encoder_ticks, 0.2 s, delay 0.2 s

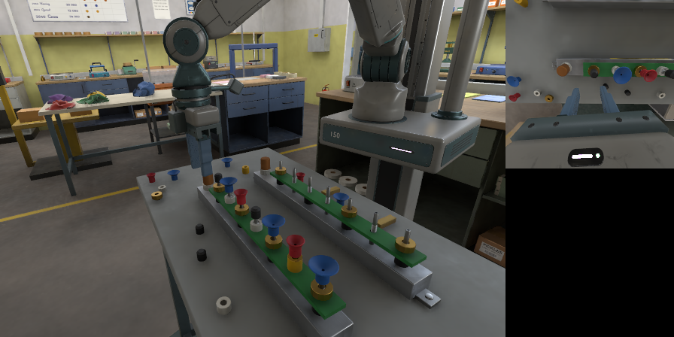R joints -16 49 -34 84 30 57 -20, 645 -51 116, -1 0 -100, 9 100 0, 38. Torso joints 532. Base. Camera 887 412 326, -58 -72 -40, -77 64 -4
1862,2601,1660,3009,2391,2692,1818,38,532,0,0,2048

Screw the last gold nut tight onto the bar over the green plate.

2040,2709,1708,2824,2378,2739,1671,38,532,0,0,2048
